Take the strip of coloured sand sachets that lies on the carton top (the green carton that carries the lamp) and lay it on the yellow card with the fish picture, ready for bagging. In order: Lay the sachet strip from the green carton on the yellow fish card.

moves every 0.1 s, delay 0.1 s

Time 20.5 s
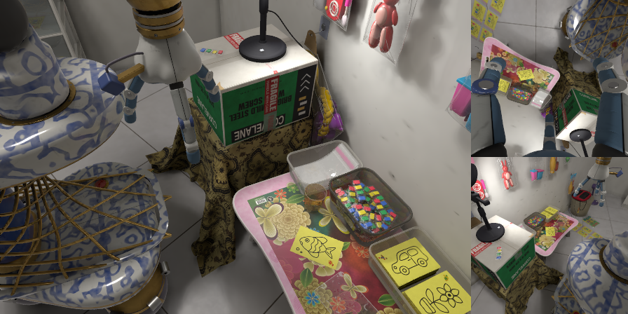C547 R479591351500600500465500594142t500418647i571541647m429541647e417483378

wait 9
R500500501
R499502507500501500500t500506500i495497500m505497500
R499504517500503500500t500512500i490494500m510494500
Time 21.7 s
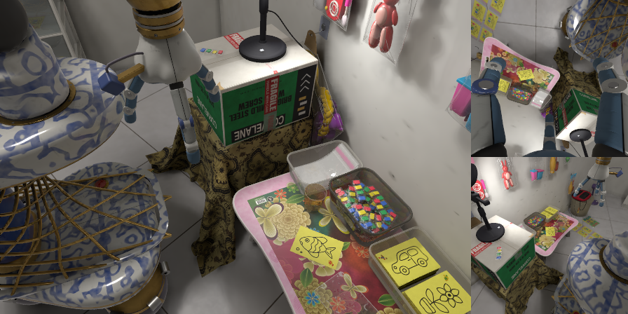C547 R479591351500600500465500594142t500418647i571541647m429541647e417483378

R497507533500505500500t500511500i490494500m510494500
R496510546500508500500t500509499i491495499m509495499
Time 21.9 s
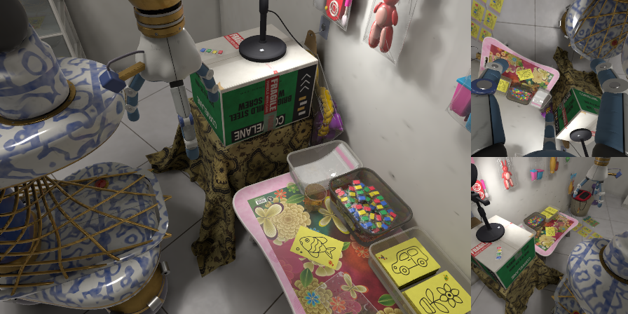C547 R478592354500600500466500594135t500425647i565538647m435538647e416483379

R495511554500509500500t500506500i491495500m509495500
R496511555500509500500t500505500i490495500m510495500
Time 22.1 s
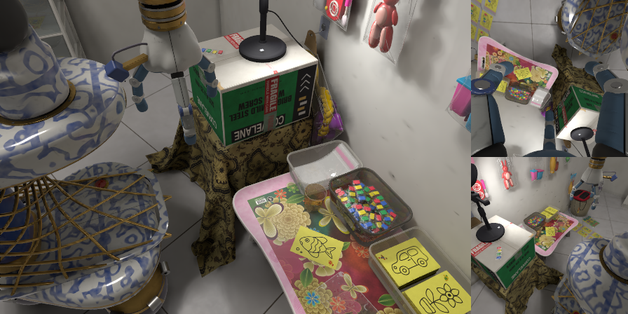C547 R477595366500600499473501596118t500432647i558533647m442533647e415482382

R496510555501509500500t500506500i490494500m510494500
R496510555501509500500t500507500i490494500m510494500
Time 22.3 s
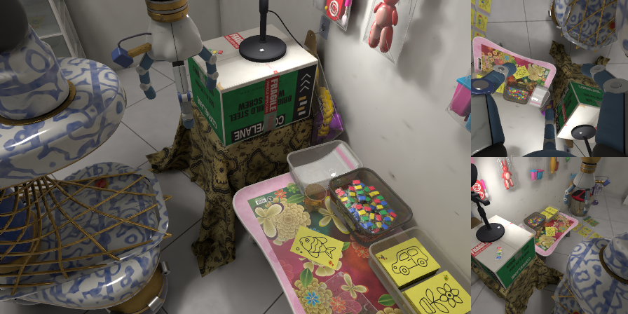C547 R476597378500600499480501598107t500435647i552530647m448530647e414482384

R496510555501509500500t500508500i490494500m510494500
R497510555501509500500t500508500i490494499m510494499
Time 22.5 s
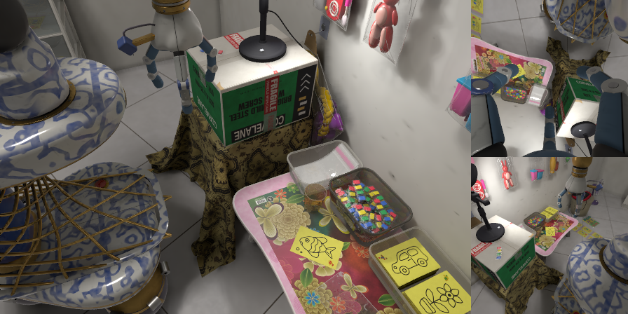C547 R476599389500600499486501599095t500440647i546526647m454526647e416482386

R497510556501508500500t500508500i490494495m510494495
R497510556501508500500t500508500i490494490m510494490
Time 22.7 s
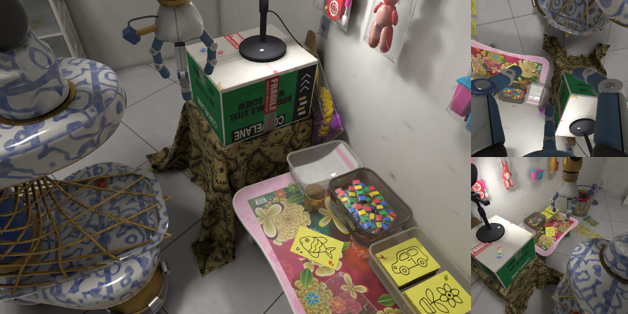C547 R475601398500600499491501600085t500444647i541524647m459524647e417483387

R498510555501509500500t500508500i489494487m511494487
R499511555501509500500t500511496i495497493m505497493
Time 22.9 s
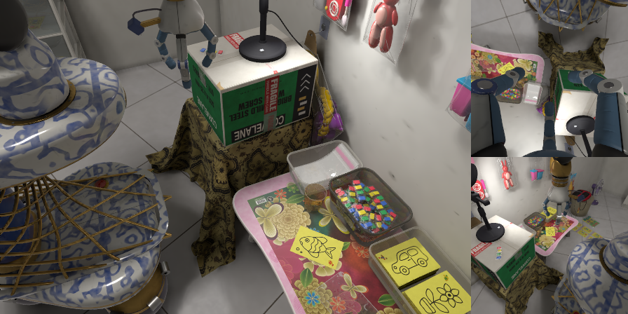C547 R474604412500600499498501600067t500450647i532519640m468519640e422484391

R499511556501509500500t500512491i496498495m504498495
R499511556501509500500t500512488i498499498m502499498
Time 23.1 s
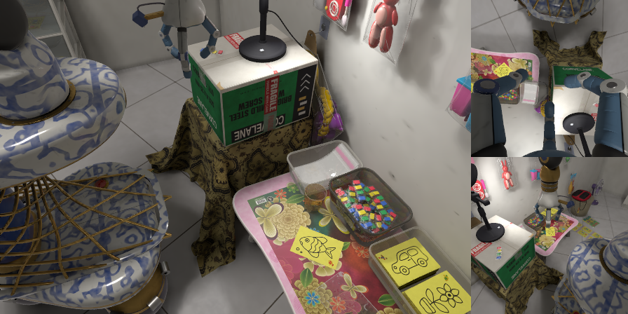C547 R474606424500600499505501600056t500458645i528516634m472516634e426486396

R501512555501509500500t500510492i499499499m501499499
R502513554501509500500t500508499i493496496m507496496
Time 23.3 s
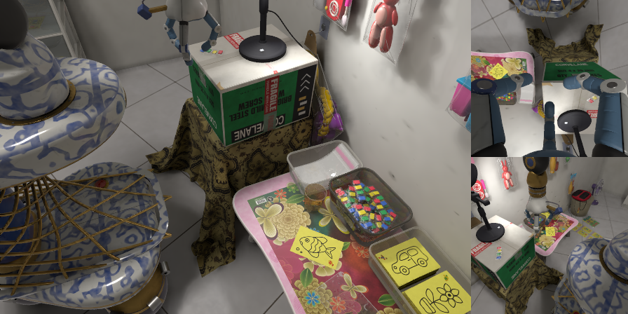C547 R474608436500600499512501599048t500466636i527516633m473516633e431488401

R503514554501509500500t500496503i499499500m501499500
R505515553501509500500t500498499
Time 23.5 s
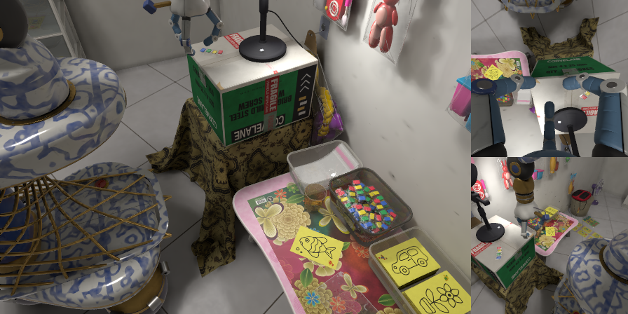C547 R474611447500600499518501598041t500470636i524514631m476514631e436492407

R508517553501509500500t500501496i501501501m499501501
R510519550501509499500t500508495i492496496m508496496
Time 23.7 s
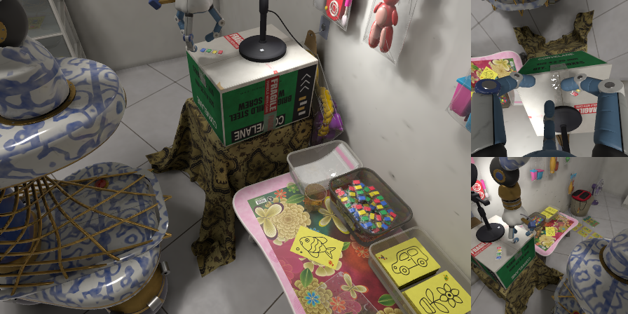C547 R475613456499600499523501597044t500466637i525514632m475514632e438494411

R511519541500507499500t500501498i501501500m499501500
R511517530501504499500t500500499
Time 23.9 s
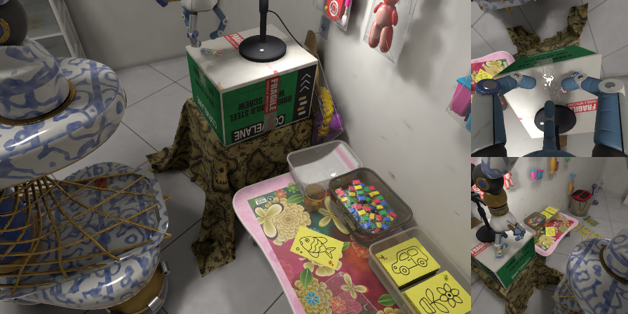C547 R476617466499600499529501596040t500470634i523514631m477514631e442500418

R510513519501502500500
R507508511
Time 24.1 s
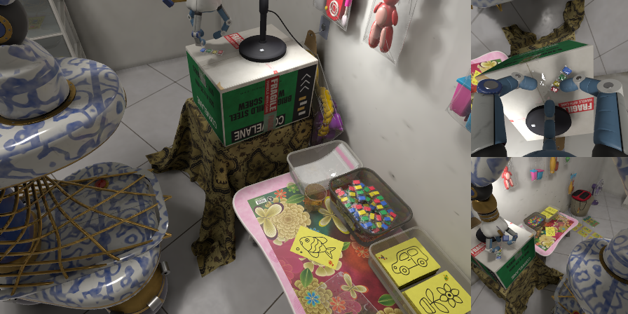C547 R478621473500600499532501595041t500470633i524514632m476514632e444505424

R504504505
hold
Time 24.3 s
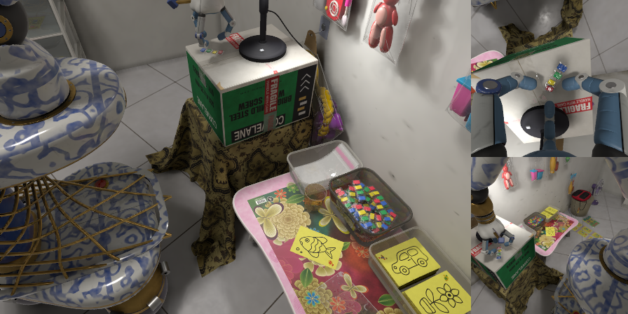C547 R480623476499600499533501594043t500470633i525515632m474515632e446507426

hold
hold
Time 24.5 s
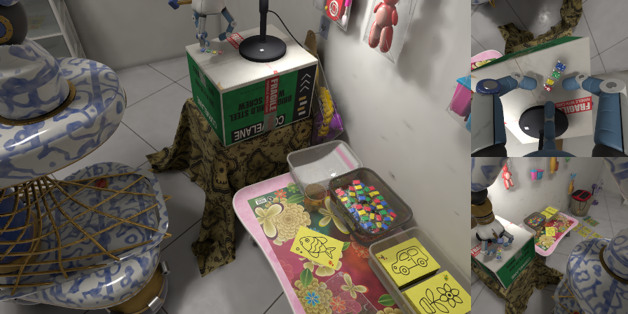C547 R480624476500600500533500594044t500470633i526515632m474515632e446507426

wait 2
R500502501
R500504502
